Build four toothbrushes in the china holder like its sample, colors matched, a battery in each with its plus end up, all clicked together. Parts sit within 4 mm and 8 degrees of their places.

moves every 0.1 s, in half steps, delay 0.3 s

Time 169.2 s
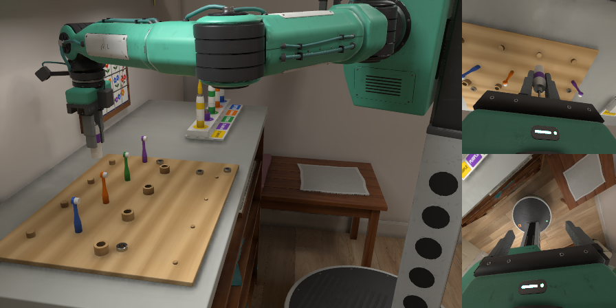C522 R579523588500600501553499585110e622482668 L429577464500600499518501598023e498517404

L539492622e456498566
L539494622e454498573
L539494622e456498579
L541496621e458498585
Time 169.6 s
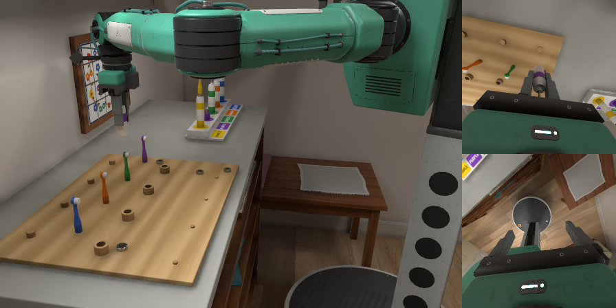C522 R579524588500600501553499585110e622483668 L437575491500600499518501598023e489517416

L542498620e462500587
L545496620e465500595
L550494617501500502500e471500593
L556494615e474502598
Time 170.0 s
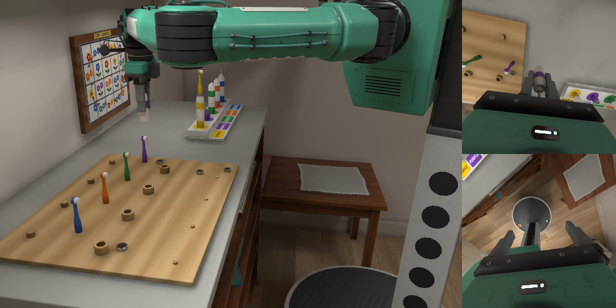C522 R579524588500600501553499585110e622482668 L446574518500600499518501598023e480516435

L562490610e480500596
L571484604e486494594
L577482593e492496587
L582482579e496492577
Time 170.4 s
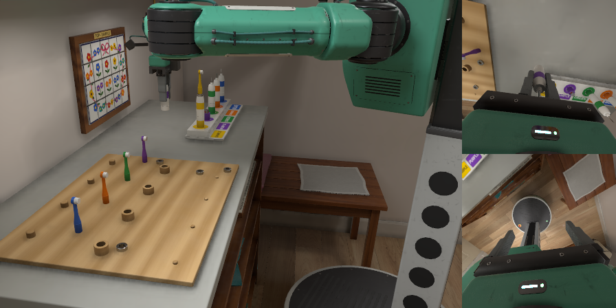C522 R579523588500600501553499585110e622482668 L457573544499600499518501598023e474516455

L576492561
L566504544
L546524523
L528538512
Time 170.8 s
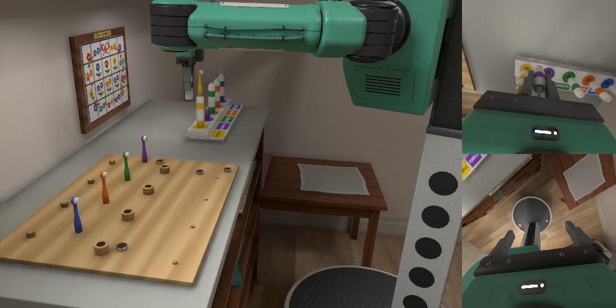C522 R579524588500600501553499585110e622483668 L473570564499600500518501598023e473514472

L512536503
L504526499
L500512497
hold
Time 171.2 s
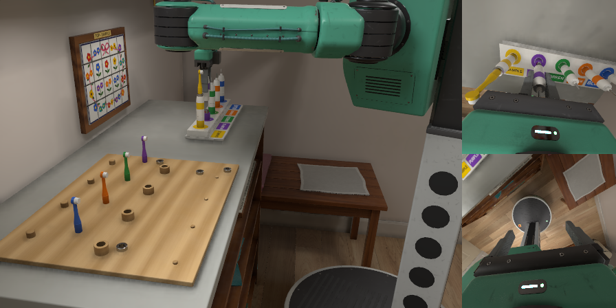C522 R579524588500600501553499585110e622483668 L482576569499600500518501598023e473518477

hold
L502498499
hold
L500500497
